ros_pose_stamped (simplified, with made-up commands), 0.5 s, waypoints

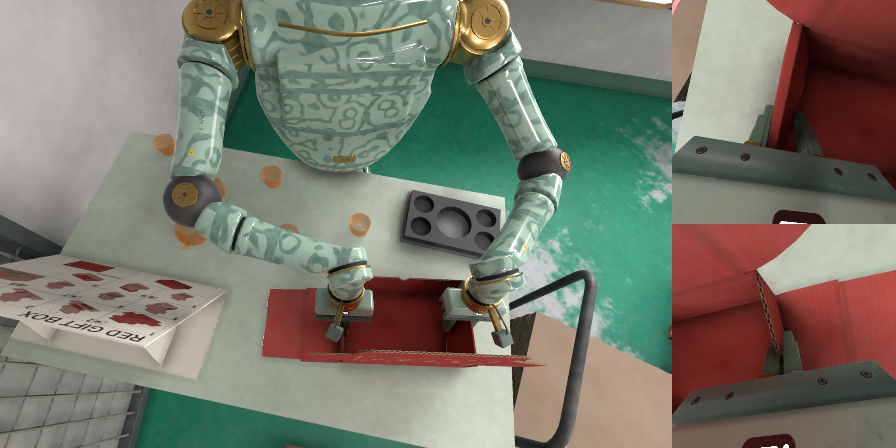R 561 -39 23, 37 -4 -93, -11 -99 0, 3. L 572 212 33, 27 -5 -96, -12 -99 2, 30. Base. Camera 660 -86 771, -43 7 -90, 8 100 4
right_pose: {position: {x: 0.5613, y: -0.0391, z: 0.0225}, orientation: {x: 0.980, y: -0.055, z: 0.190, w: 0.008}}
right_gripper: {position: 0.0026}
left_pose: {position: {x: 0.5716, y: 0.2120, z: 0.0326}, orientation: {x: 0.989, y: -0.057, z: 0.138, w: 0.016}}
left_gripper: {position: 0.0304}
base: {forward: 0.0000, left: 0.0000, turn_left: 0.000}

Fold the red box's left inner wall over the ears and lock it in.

right_pose: {position: {x: 0.5610, y: -0.0409, z: 0.0102}, orientation: {x: 0.981, y: -0.059, z: 0.187, w: 0.010}}
right_gripper: {position: 0.0001}
left_pose: {position: {x: 0.5733, y: 0.2188, z: 0.0257}, orientation: {x: 0.989, y: -0.059, z: 0.134, w: 0.009}}
left_gripper: {position: 0.0177}
base: {forward: 0.0001, left: -0.0002, turn_left: -0.001}
